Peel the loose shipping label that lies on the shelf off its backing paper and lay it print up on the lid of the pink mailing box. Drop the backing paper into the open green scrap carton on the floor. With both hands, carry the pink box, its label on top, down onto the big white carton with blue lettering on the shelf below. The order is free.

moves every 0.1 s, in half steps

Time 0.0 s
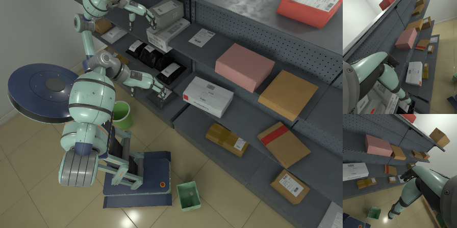C558 R461649371500600500600500502096t515488623i521606624m504606625r487607622e417628294 L447652476500600501400500497096t515512623i521394624m504394625r487393622e359654501

R496500499 L496500499
Lt507496501i500497499m500499500
Lt537474501i501491496m500491499r500496499
Lt558443487i503475486m500478495r499487495
Lt552417467i505469479m500461482r497472485
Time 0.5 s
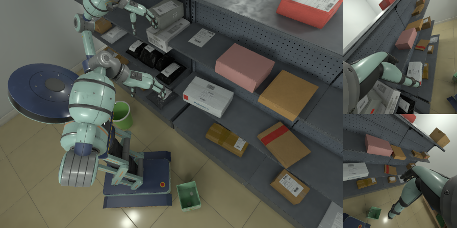C558 R461649371500600500600500502096t515488623i521606624m504606625r487607622e417628294 L447652476500600501400500497083t562478620i523380617m504379623r487385619e359654501

Lt513410453i505469475m500464479r495469480
Lt487436462m500480487
Li501494493m500490492r498488488
Lm500496496
Lt493496499i500499499r500497497
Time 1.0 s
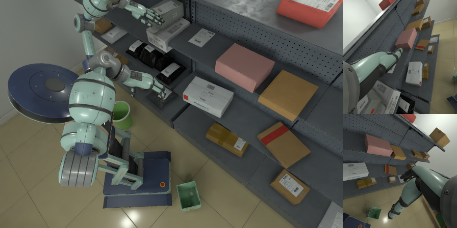C558 R461649371500600500600500502096t515488623i521606624m504606625r487607622e417628294 L447652476500600501400500497031t561399576i526359600m504348604r483356598e359654501

L498506500500500498500t494497500i500500499m501498497
L504516501501498496500m501497497
L514534501502496492500i500499498
L525552499501492488500t499499499
L535568499501490486500m500498498
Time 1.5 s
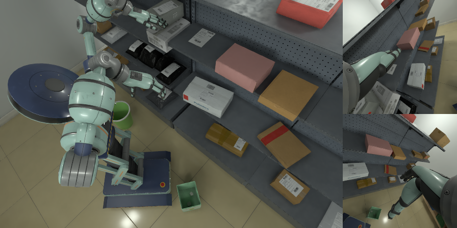C558 R461649371500600500600500502096t515488623i521606624m504606625r487607622e417628294 L452661476507600502401507492030t555397575i527357597m505346602r483355597e359659504

L543584499502488482500m500499499
L545592500502488480500
L543594499502488480500m500499499
L541592501504488480500
L540592503504488480500
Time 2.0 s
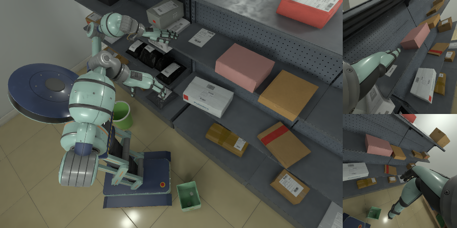C558 R461649371500600500600500502096t515488623i521606624m504606625r487607622e417628294 L466686476524597507405525482031t555396575i527357597m505345600r483355597e364676512

L538592502504488480500e525524509
L538590502504486482500e523506505
L528572510503486488500e526494502
L518552520499488496500e531496501
L503518533497488505500
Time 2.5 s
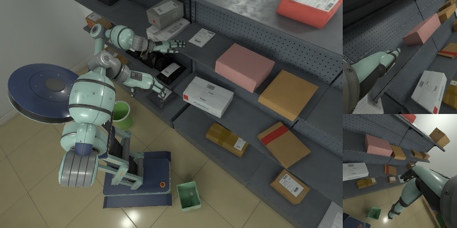C558 R461649371500600500600500502096t515488623i521606624m504606625r487607622e417628294 L477704478532594511410534471031t555396575i527357597m505345600r483355597e368681513

L490484545494490517500e521462490
L487464552491490525500e520444484
L490460553490488527500e524424476
L509474553492488519500
L531492556495486511500
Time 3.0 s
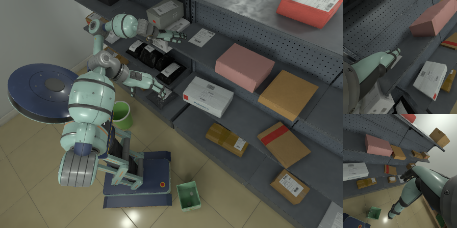C558 R461649371500600500600500502096t515488623i521606624m504606625r487607622e417628294 L478697491513599506409514460031t555396575i527357597m505345600r483355597e371672511

L549518556499484506500
L564536555500482498500
L565542551501484494500
L556536545501486494500
L539526535503490495500
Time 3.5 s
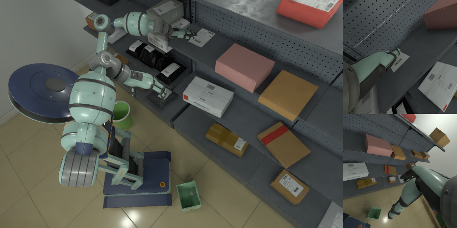C558 R461649371500600500600500502096t515488623i521606624m504606625r487607622e417628294 L496706504512599508416514448031t555396575i527357597m505345600r483355597e382663507

L524518524503492497500
L510508512
L501500506
hold
hold
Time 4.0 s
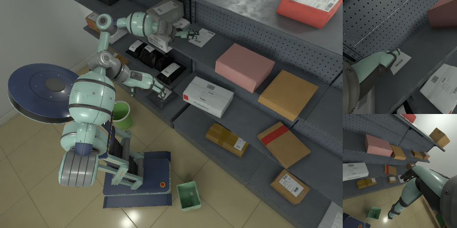C558 R461649371500600500600500502096t515488623i521606624m504606625r487607622e417628294 L499708506513599509417516446031t555396575i527357597m505345600r483355597e387662505

hold
hold
L492498500
L490498500
L487496501
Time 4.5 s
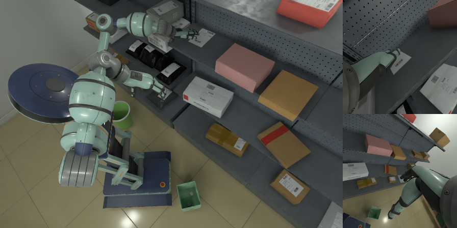C558 R461649371500600500600500502096t515488623i521606624m504606625r487607622e417628294 L499708506513599509417516446031t555396575i527357597m505345600r483355597e386662506

hold
hold
hold
L496500501
L503508507
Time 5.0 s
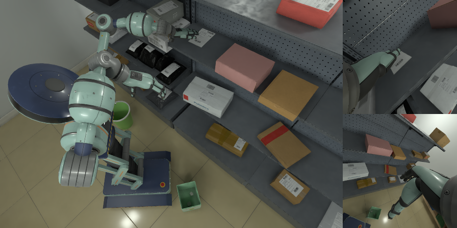C558 R461649371500600500600500502096t515488623i521606624m504606625r487607622e417628294 L499708506513599509417516446031t555396575i527357597m505345600r483355597e386662506

L509520514
L519536525
L528548531
L527550528
L518544520
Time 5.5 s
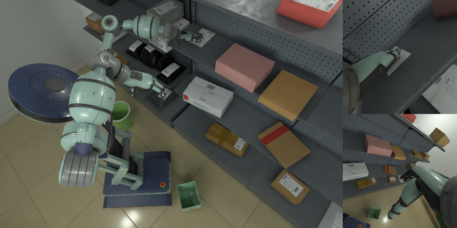C558 R461649371500600500600500502096t515488623i521606624m504606625r487607622e417628294 L506720513512599509417515446031t555396575i527357597m505345600r483355597e393664505

L504534509
L491522496m500501501
L471516481m500502502r500500499
L457512470498502502500i500502503
L447510460497504503500r500502502
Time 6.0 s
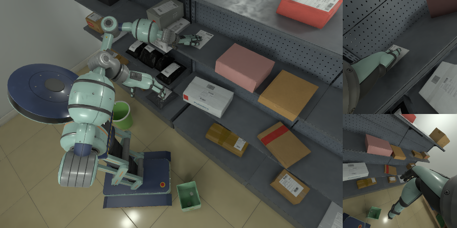C558 R461649371500600500600500502096t515488623i521606624m504606625r487607622e417628294 L503723508516598509417518447033t555396575i526354594m504342596r482353594e391667507

L439508452m500505506
L435506449497502505500i501503504r500504505
L433506449497504505500m500506507r500503504
L434508453m500507507r500503504
L438508458496502507500m500507507r500504504e497490497
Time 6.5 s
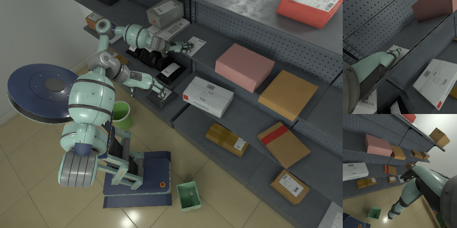C558 R461649371500600500600500502096t515488623i521606624m504606625r487607622e417628294 L488723494517598509416519450032t555396575i527355595m504344598r482354595e380673511

L449508471496502507500m500506507r500504505e504480493
L463508482i501503503m500507508
L475510493m500507508r500504505
Lm500507508
L487510503496500507500i500504503m500507509
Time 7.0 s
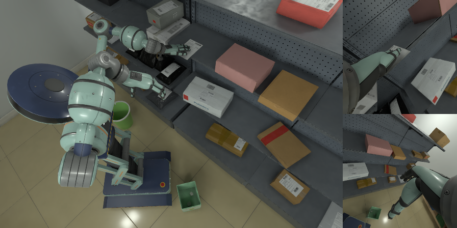C558 R461649371500600500600500502096t515488623i521606624m504606625r487607622e417627294 L484722490516598510415519451031t555396575i527356596m504345599r482355597e377674511

Lm500508509
L487510505m500508509r500504504
L487502505i500502502m500509510
L487492503m500509510
L489478504497500505500m500509510
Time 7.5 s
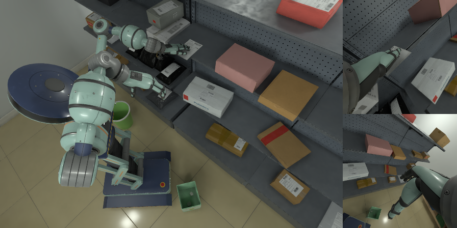C558 R461649371500600500600500502096t515488623i521606624m504606625r487607622e417628294 L483721490515598509415518451027t555396575i527359598m504348604r482358600e376673511

L489466504498500502500i500499500r500500501
L489460502504500491500i500498499m500506506r500497497
L490462500510500482500m500496496
L488468499516498475500i500499499m500494494
L488472499519498469500m500494493r500501500
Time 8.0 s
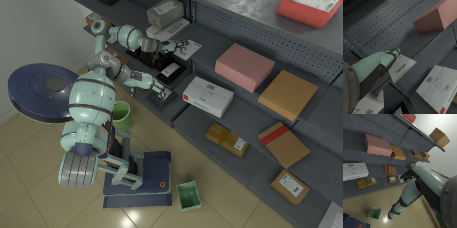C558 R461649371500600500600500502096t515488623i521606624m504606625r487607622e417627294 L484712490530594518419534453028t555396575i527357597m504350606r483358602e373674512

L490474500519500469500m500496495r500497496e506506501
L492474500517500469500e508502500
L489480502513500476500m500498498
L489486502510500484500
L489492502506500491500
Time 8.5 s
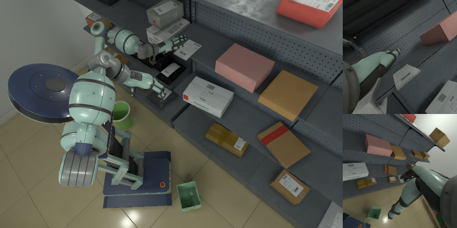C558 R461649371500600500600500502096t515488623i521606624m504606625r487607622e417628294 L484706489549582529429557459029t555396575i527357597m504347602r483358602e371677512

L489498504
hold
hold
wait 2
L491498504
hold
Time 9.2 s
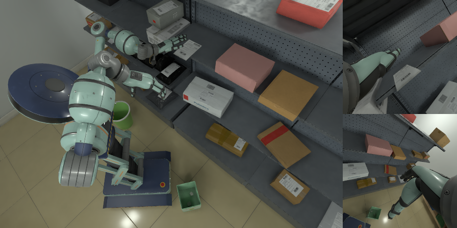C558 R461649371500600500600500502096t515488623i521606624m504606625r487607622e417628294 L484706489549582529429557459029t555396575i527357597m504347602r483358602e371677513

hold
L490498506
hold
hold
Lt504502501i499501502m500501501
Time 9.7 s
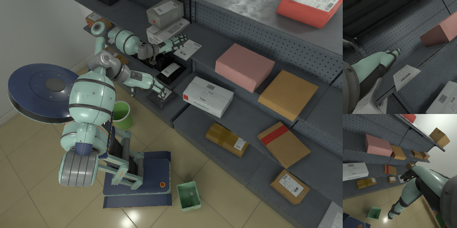C558 R461649371500600500600500502096t515488623i521606624m504606625r487607622e417628294 L485706489549582529429557459029t555396575i527357597m504347602r483358602e371678513

Lt519519511i496509510m499519514r500505504
Lt522547530i492522520m499572521r502547519
Lt501576544i490532523m501602490r505589500
Lt458591540i492524515m503586461r507592462
Lt445573524i496518509m503542456r505555445
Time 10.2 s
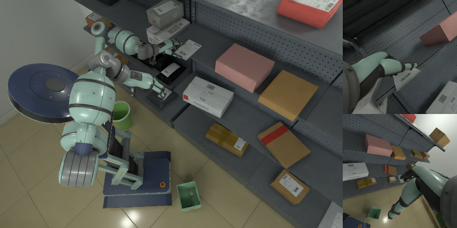C558 R461649371500600500600500502096t515488623i521606624m504606625r487607622e417628294 L485706489549582529429557459034t564466618i517386620m505447602r487444606e371678513

Lt453544505m501510477
Lt476521497m500502493
Lt489508497m500500494r500500496
Rm500499500
Ri498500500m500485500r500492501
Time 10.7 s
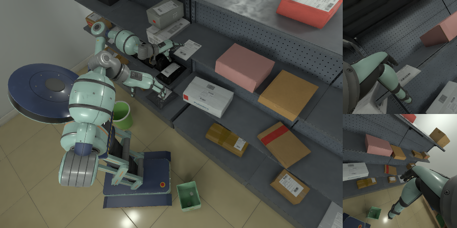C558 R461649371500600500600500502096t515488623i521606624m504606625r487607622e417628294 L485706489549582529429557459071t516511623i516394624m506456575r490460566e371678513

Ri496500500m500453485r500462496 Lt499501500
Ri495500500m501444465r502437471
Ri496500500m502456453r502445450
Rm502481463r503470453
Rr501494471
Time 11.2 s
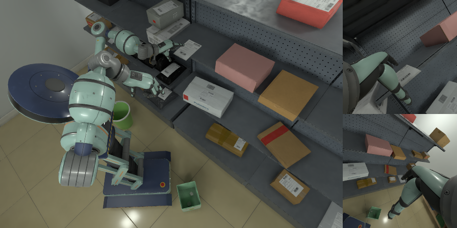C558 R461649371500600500600500502072t515488623i516605624m505545581r490540578e417628294 L485706489549582529429557459072t515512623i516394624m506456574r490460566e371678513

Rr500500490
Rr500501495
Rt500503501i500492502m500500499 L489498504500500498500t500497501i499503501
Rt500507502i500488502 L489498504503500495500t500494502i499507502
Rt500510501i500486501 L487498503506500491500t500491501i500510501
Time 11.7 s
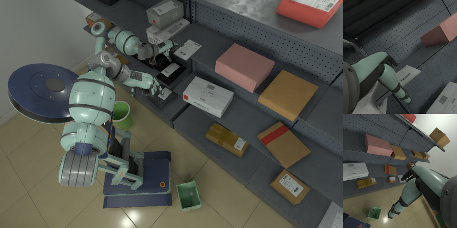C558 R461649371500600500600500502066t515490624i515598626m506544575r490540566e417628294 L485706489551581530430559459068t515510624i515397625m506456574r490460566e371678513

Rt500511501i500488500 L487498501507502487500t500489501i500511501
Rt500511500i500490500 L486496499510502482500t500489500i500510500
Rt500510500i500490500 L486496497513502476500t500490500i500510500
Rt500510500i500489500 L487498495516502473500t500490500i500511500
Rt500510500i500489500 L487498495517502471500t500490500i500511500
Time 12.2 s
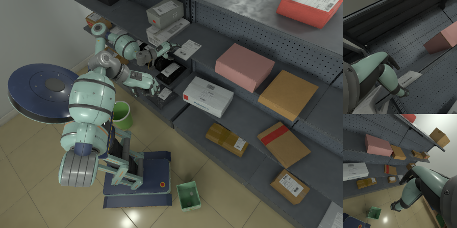C558 R461649371500600500600500502040t515507625i516581626m506544574r490540566e417628294 L484705488565567537442575467043t515494625i515414625m506456574r490460566e370680513

Rt500510500i500489500 L487498495516502473500t500490500i500511500
Rt500509500i500489500 L489498495516502473500t500491500i500511500
Rt500509500i500489500 L489496495515500470500t500491500i500511500
Rt500509500i500494500 L489498495515500470500t500491500i500511500
Rt500510500i500496500 L491498496516502473500t500491500i500511500
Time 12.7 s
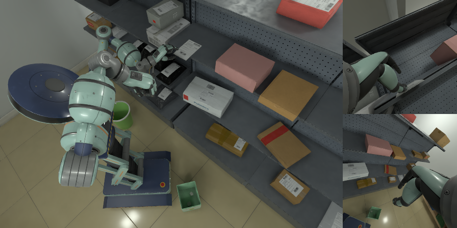C558 R461649371500600500600500502019t515521625i516565626m506544574r490540566e417628294 L483704486579542544464591479021t515480625i515431626m506456574r490460566e374687515

Rt500502499i500497499 L491498496517502471500t500490500i500506500
Rt500509498i501489497m500500499r500500499 L491498496517500471500t500497499i500504499
Rt500502500i500499500m500499500r500500499 L492500498516500473500t501485496i502515495m500500498r500500498
Rt500504500m500499500r501500500 L492502498516502473500t500498500i500501500m500500501r501500500
Ri499502501m500500501r500500501 L494508499518502473500t500497500i500501500m500500501
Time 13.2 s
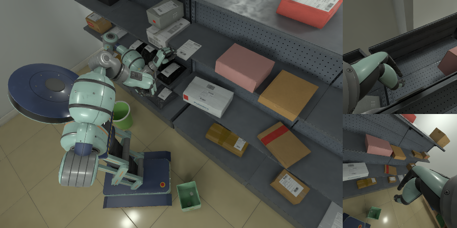C558 R461649371500600500600500502008t515529624i516559625m506543574r490540566e417628294 L483703485587516547486599493002t516467623i516444623m506456573r490460565e377700516

Rt500502500i499503500 L496514501520500474500t501490497i502508497m500500499r500500499
L497518503522500474500t500500501i500497501m500501500r500500501
L499522504522502476500
L499524504521502478500i498491503m500500501
L499526506524500476500
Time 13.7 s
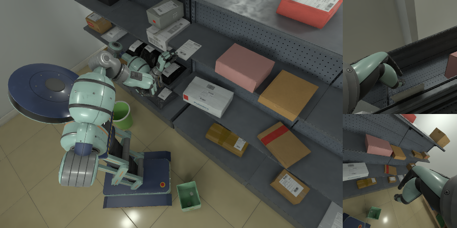C558 R461649371500600500600500502008t515530624i515563625m506544575r490540567e417628294 L484707485587483546512598514004t515467625i516440625m506457574r490460566e379716514

L499526506524500476500t500501500
L501524504523500478500
L501524504523500478500
L501526506522502476500
L501524506522502476500
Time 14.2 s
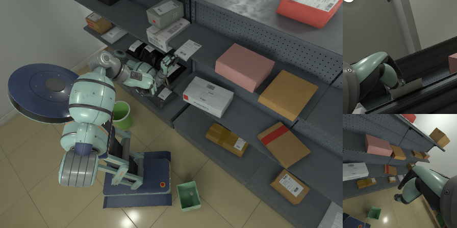C558 R461649371500600500600500502008t515530624i515563625m506544575r490540567e417628294 L485714486581456539532588534005t515468625i516439626m506456574r490460566e381730510

L499522504521500480500
L499518504518500483500
L499512504513500488500
L498508502508500492500
L496502501
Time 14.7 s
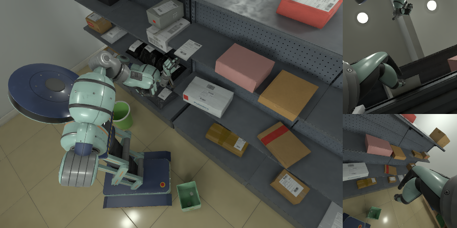C558 R461649371500600500600500502008t515530624i515563625m506544575r490540567e417628294 L486718487573440532544577546005t515468625i516439626m506456574r490460566e385738507

hold
hold
hold
L494498501500500498500
R494498501 L493498503
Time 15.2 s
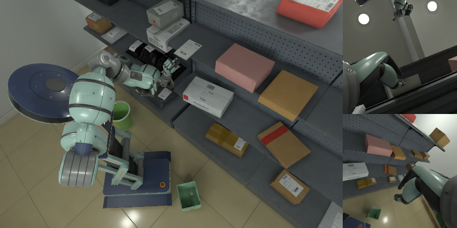C558 R461649371500600500600500502008t515530624i515563625m506544575r490540567e417628294 L485718487573439531544577546005t515468625i516439626m506456574r490460566e385738507

hold
R494498501
hold
hold
R496498499 L500498502
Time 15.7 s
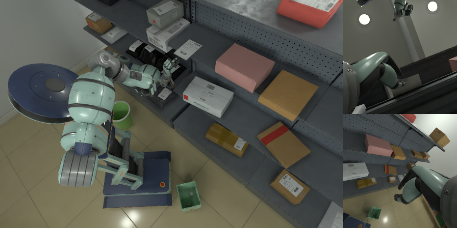C558 R460649371500600500600500502008t515530624i515563625m506544575r490540567e417628294 L485718487572439531545577546005t515468625i516439626m506456574r490460566e385738507

L505498503500498500500
L511498506
L510498508500496500500
L508500508
L508504508
